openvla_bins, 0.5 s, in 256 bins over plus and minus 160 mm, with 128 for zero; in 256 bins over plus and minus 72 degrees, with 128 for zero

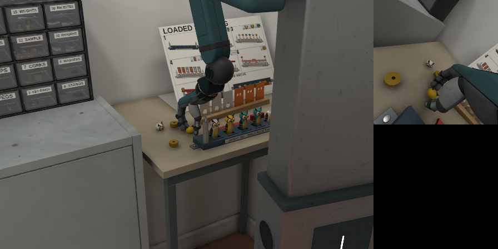R 10 11 1249, 3 90 44, -63 -32 70, 34, tips 14 22 125, 24 71 126, 7 71 126. Base. Camera 551, -2 -91 -42

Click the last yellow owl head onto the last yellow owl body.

126 106 119 125 128 123 89 128 128 128 127 127 128 128 127 128 128 128 128
